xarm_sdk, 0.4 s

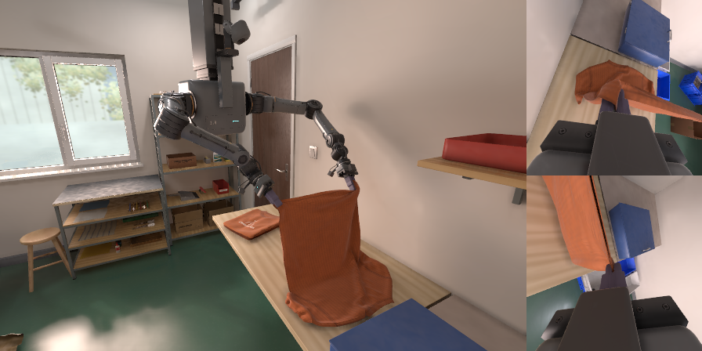R 541 -54 1189, 75 15 -64, 66 -22 72, 3. L 642 345 1187, 64 -31 -71, -20 -95 24, 7. Base. Camera 1247 -720 1587, -74 62 -27, 65 76 -2
right.set_servo_cartesian([541.4, -54.3, 1189.1, 131.9, -15.2, 88.0])
right.set_gripper_position(24)
left.set_servo_cartesian([642.1, 345.0, 1186.8, 161.3, -41.7, 0.9])
left.set_gripper_position(62)
base.move(0.0, 0.0, 0.0)

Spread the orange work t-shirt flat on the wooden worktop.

right.set_servo_cartesian([572.0, -64.4, 1189.3, 131.8, -15.2, 87.9])
right.set_gripper_position(0)
left.set_servo_cartesian([674.3, 336.3, 1187.0, 161.5, -41.8, 0.9])
left.set_gripper_position(0)
base.move(-29.2, 7.2, 0.0)
